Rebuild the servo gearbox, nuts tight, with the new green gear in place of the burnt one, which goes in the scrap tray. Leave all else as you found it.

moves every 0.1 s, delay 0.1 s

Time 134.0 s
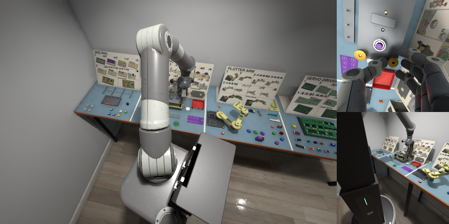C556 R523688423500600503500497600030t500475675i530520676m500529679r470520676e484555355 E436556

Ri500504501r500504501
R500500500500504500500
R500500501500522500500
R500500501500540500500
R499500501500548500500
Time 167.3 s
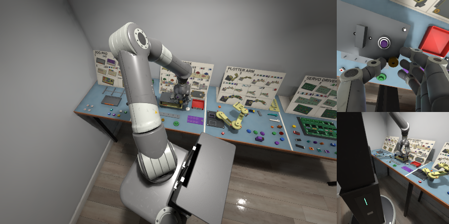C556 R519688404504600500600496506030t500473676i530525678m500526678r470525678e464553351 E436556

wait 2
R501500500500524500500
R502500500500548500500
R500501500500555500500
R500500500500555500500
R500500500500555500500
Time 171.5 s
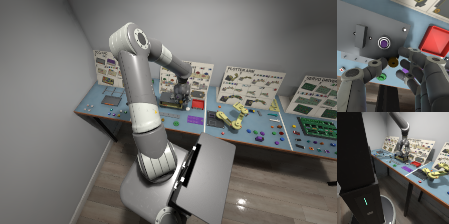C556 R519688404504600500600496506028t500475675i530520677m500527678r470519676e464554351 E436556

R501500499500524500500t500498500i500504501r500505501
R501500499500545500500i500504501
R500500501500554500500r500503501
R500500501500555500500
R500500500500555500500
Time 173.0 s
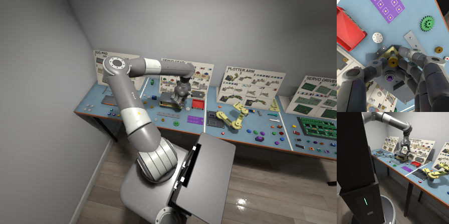C556 R519688405498600498419497442022t500477676i530520678m500522679r470519678e440587360 E436556

Rt500502499i500500499m500496499r500500499
R500500500500495500500t500505498i500499499m500494498r500499499
R500500500500475500500t500509497i500497499m500493498r500496499
R500500501500455500500t500508497i500497499
R499500500500446500500m500492498
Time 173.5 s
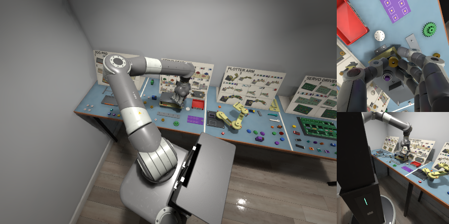C556 R519688404498600497436496423020t500479675i530518677m500522678r470516677e441584360 E436556

R499500500500444500500t500507498i500498500m500491498r500498500
R499500500500444500500
R499500499500445500500i500499500
R499500499500445500500i500499500m500490498
R499500499500444500500
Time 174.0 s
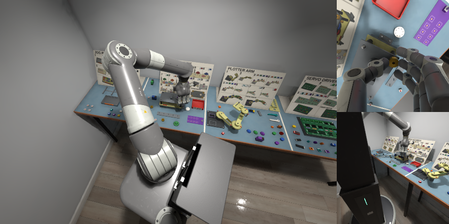C556 R519688405501600497537496407020t500479675i530515677m500522679r470514677e449570357 E436556

R499500499500445500500
R499500499500445500500
R500500499500445500500
R500500499500448500500t500506499i500499500m500492498r500499500
R500500499500468500500t500502499m500497499
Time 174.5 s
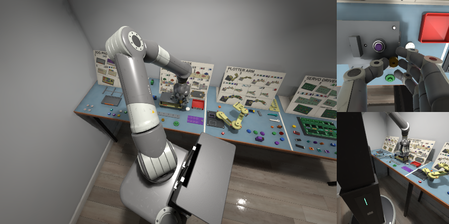C556 R519688404504600500599496487019t500479675i530515677m500522679r470514677e460557352 E436556

Rt500499500i500501500m500501500r500501500
R500501500500499501500t500498500i500503500m500502500r500503500
Rt500497500i500505500m500503500r500505500
R500500500t500496500i500505500m500504500r500505500
Rt500494500i500507501m500503499r500508501
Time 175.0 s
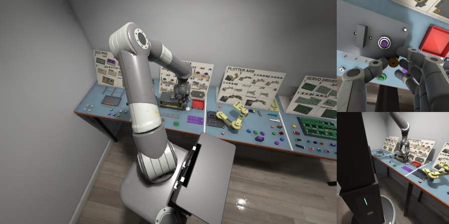C556 R518688404503600500600497506025t500477676i530517677m500525679r470517677e464553351 E436556

Rt500497500i500506501m500501499r500507501
Rt500498500i500505501m500499499
hold
R500500500500504500500r500502500
R501500500500524500500
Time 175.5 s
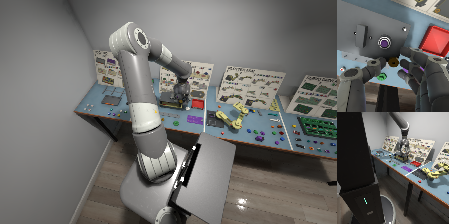C556 R518688404503600500600497505030t500473676i530524678m500526678r470524678e464553351 E436556

R502500500500545500500
R501500500500554500500
R500500500500555500500
R500500500500555500500
R500500500500555500500
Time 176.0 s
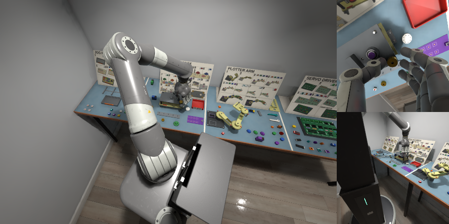C556 R519688404502600498567497426030t500473676i530525678m500526678r470525678e455562354 E436556

R500500500500556500500
R500501500500556500500
R500501500499555500500
R501500500499555500500
R501500501500555500500
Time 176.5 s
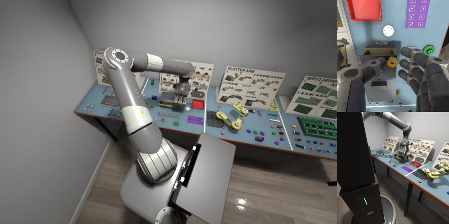C556 R519688404499600496466496406030t500473676i530525678m500526678r470525678e444577358 E436556

R501500501501551500500t500504500i500496500m500495499r500497500
R501500500500532500500m500494499r500496500
R501500500t500504500i500495500m500495500
R501500500500501500500t500504500i500495500m500496500r500496500
Rt500504500i500496500m500501500r500496500
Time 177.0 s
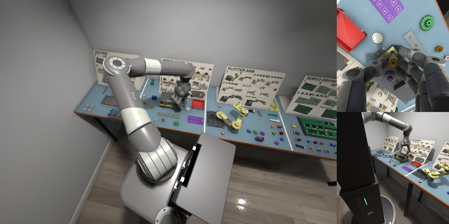C556 R519688404497600498418497442023t500476676i530520678m500523678r470522678e440587360 E436556

Rt500501500i500497500
Ri500501500m500498499r500501500
Rt500504499i500499500m500495499r500501500
Rt500507498i500497499m500493499r500498500
Rt500509497r500496499
R500500500500496500500i500497499
R499500500500478500500t500509497i500497499m500492498r500497499
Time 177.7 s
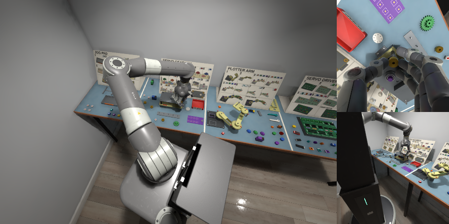C556 R520688404498600498419497442021t500479676i530516677m500523678r470518677e440587360 E436556

R499500500500458500500
R499500500500449500500
R498500500500447500500m500491498
R498500500500447500500
R499500499500447500500i500499500m500491497
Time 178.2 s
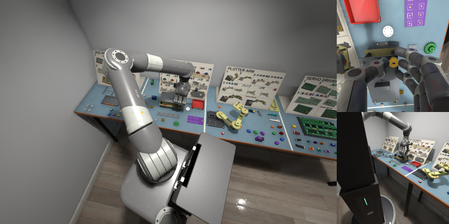C556 R519688405499600497479497402020t500480675i530513676m500523679r470515677e445576358 E436556

R499500499500448500500
R499500499500448500500
R499500499500448500500
R499500499500448500500
R500500499500448500500
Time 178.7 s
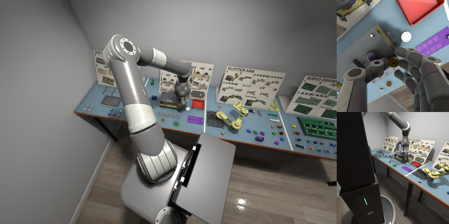C556 R519688405502600497572496431020t500480675i530512676m500523679r470515677e454563355 E436556

R500500499500448500500
R500500499500448500500
R500499499500452500500
R500496499500471500500
R500493500500490500500
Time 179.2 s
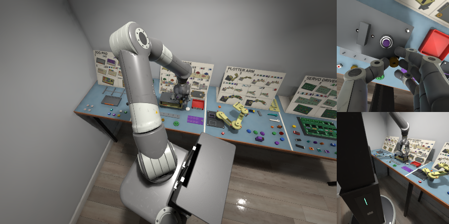C556 R518688404504600501598496522020t500480675i530512676m500523679r470515677e466552350 E436556

R500491500
R500491500
R500495500
R500498500
hold
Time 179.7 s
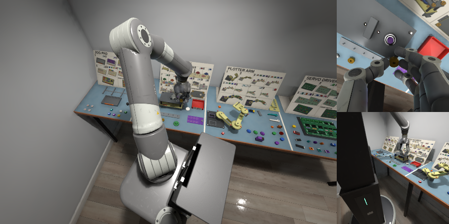C556 R518684404504600501595496530020t500480675i530512676m500523679r470515677e467549348 E436556

hold
R501496495500506500500
R502493488500514500500
R503495474500528500500m500489497r500499500
R505498461500542500500
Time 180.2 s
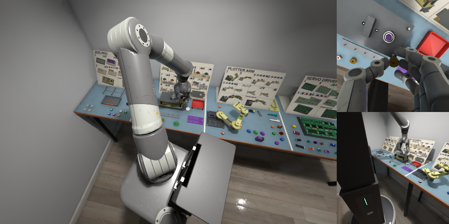C556 R519682401504600501598496520020t500480675i530512676m500523679r470515677e466548346 E436556

R506500456500549500500
R506501455500550500500
R507504454500550500500
R507509456499549500500
R505525466499538500500
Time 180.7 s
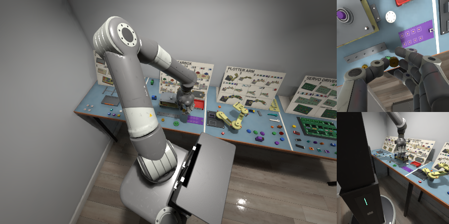C556 R522683378503600499577497436020t500481675i530512676m500523679r470514677e458547342 E436556

R503541478499525500500
R502546489499513500500
R501542496
R500531498
R500521500
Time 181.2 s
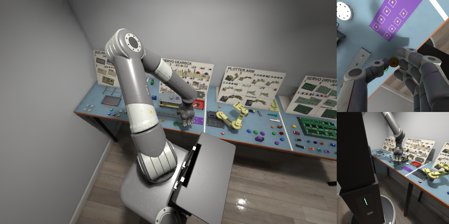C556 R524703367501600496543496410020t500481675i530512676m500524679r470514677e458560355 E436556

R500515501501500500500
R500512500t500505498m500491497
R499506500t500502499m500497499
Rt500499500i500501500m500501500r500501500
Rt500498500i500503500m500502500r500503500
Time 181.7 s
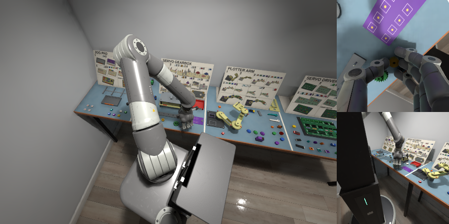C556 R524711367501600497543497410020t500480675i530512676m500524679r470514677e461566359 E436556

Rt500496500i500504500m500503500r500504500
Rt500495500i500505500m500504500r500505500
Rt500494500i500510501m500504499r500508501
Ri500509501m500500499r500507501
Ri500508501m500498499r500506501
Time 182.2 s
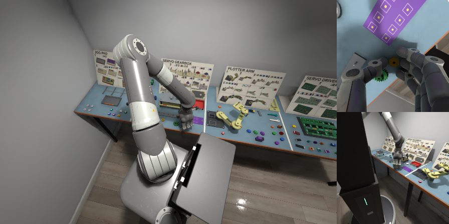C556 R524711367501600497543497410030t500475675i530518677m500528679r470520677e461566359 E436556

Ri500504501
Rm500498500
Rt500499500
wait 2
R500494500
R500486500
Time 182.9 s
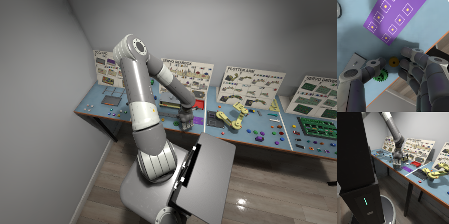C556 R524711367501600497543497410031t500472675i530526678m500526678r470525678e461566359 E436556

R500475500
R500468500
R500473500
R500482499
R500492500
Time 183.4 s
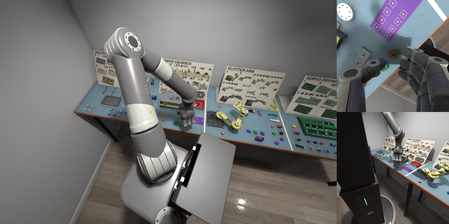C556 R524698367501600497543497410031t500472675i530526678m500526678r470525678e458557352 E436556

hold
R500500500
hold
Ri500501500r500501501
Rt500491504i500514503m500509503r500516504
Rt500470507i500540506m500530506r500542505
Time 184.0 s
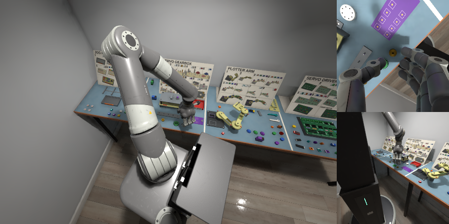C556 R524696367501600497543497410031t500472675i530526678m500526678r470526678e457556351 E436556

Rt500449504i500571495m500551503r500574493
Rt500445498i500574483m500554497r500571485
Rt500460494i500552481m500537494r500559474
Rt500478494i500526486
Rt500489496i500516489r500516488
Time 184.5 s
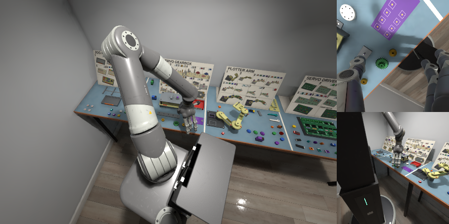C556 R524696367501600497543497410144t500417680i530607670m500584680r470609669e457556351 E436556

Rt500495498i500511491
R500500500500499500500t500502499m500497500
R499498502500494500500t500511499i500504496m500489499
R498495505500487500500
R496491508500477500500t500510499m500490499
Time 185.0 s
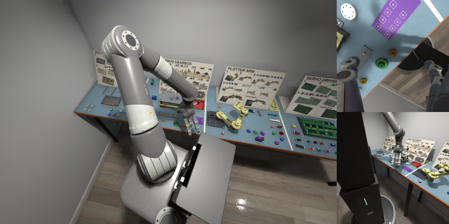C556 R524696367501600497546497411149t500412677i530624658m500585679r470623658e458555350 E436556

R495488510500469499500t500508500m500489500
R495487511500467499500t500508500m500488500
R495487511500467500500t500507500m500488500
R494487512499466500500t500507499m500488500
R495487512499466500500t500507499m500488500
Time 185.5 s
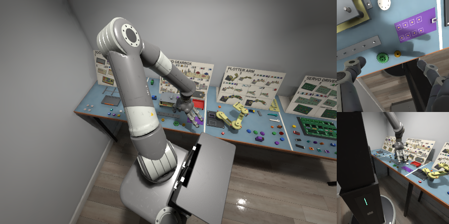C556 R522690373504600498586496450118t500426676i530625657m500567678r470623659e460547343 E436556

R494488512500467500500t500507499m500488500
R494489512500467500500t500508500m500488500
R495490512500466500500t500509500m500488500
R494491513500466500500t500510500m500488500
R494492513500467500500t500510500m500488500
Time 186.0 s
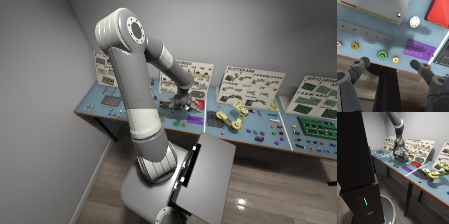C556 R518683380505600500599495514090t500436676i530625657m500549678r470623659e466540337 E436556

R494493514500467500500t500510500m500488500
R494494514500467500500t500509500m500488500
R493496514500467500500t500512500m500488500
R493497515501467500500t500512500m500488500
R493498516501466500500t500512500m500490500
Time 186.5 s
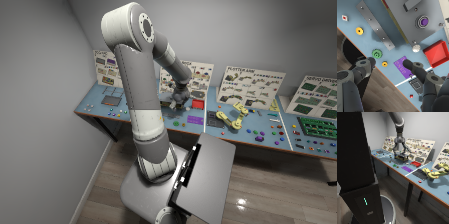C556 R515680387504600503570495571059t500449676i530625657m500532678r470623659e472536334 E436556

R493499516500466500500t500512500m500495500
R493500516500467500500t500512500m500496500
R493500517501467500500t500512500
R493500516501467500500t500512500
R493499516500466500500t500501499m500497499
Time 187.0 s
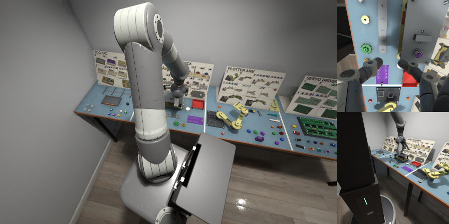C556 R511679396501600506511494599032t500466676i530625657m500522678r470623659e479536335 E436556

R493500516500466501500t500506498i500497503m500488496r500499500
R493500516500467501500t500505500i500500501m500501500r500502498
R493500517501467500500t500504501m500503501
R492499517501466501500t500503501i500501499
R493500516500466501500t500502499m500496499r500503497
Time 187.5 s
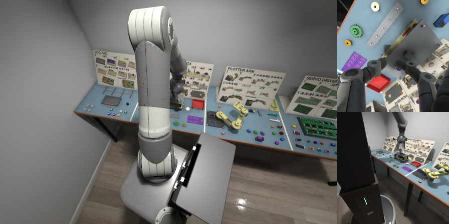C556 R506679406497600505448494585020t500475675i530625657m500518677r470621660e485538338 E436556

R494500517500467500500t500502500i500502498m500501500r500504496
R493500517501467500500i500503497
R492500516501467501500
R493502515500470501500r500503497
R496504510500481500500i500504496
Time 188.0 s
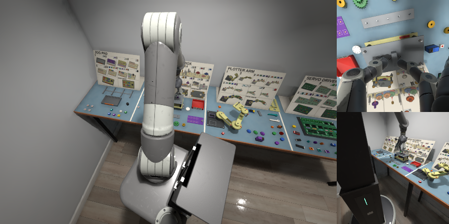C556 R502679415494600502407493536020t500477676i530622659m500520678r470621660e492542343 E436556

R499506503500493500500
R499504500
Rr500503497
R500500500
hold
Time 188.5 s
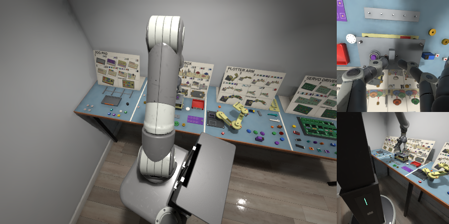C556 R501681417493600501402493519020t500477676i530622659m500521678r470620661e493545346 E436556

R500500500r500503497
R500504500r500503497
R500509500r500503497
R500512499r500503497
R500512500
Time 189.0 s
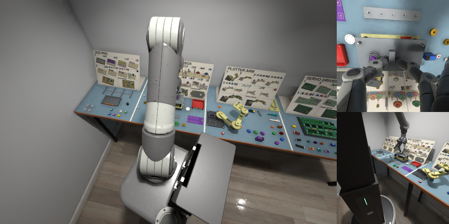C556 R501684417493600501402493519020t500477676i530622659m500521678r470617664e493546346 E436556

R500511500r500505496
R500510500t500504500i500503497m500497500r500509492
Rt500505500m500496500
hold
Rt500504500i500503497m500496500
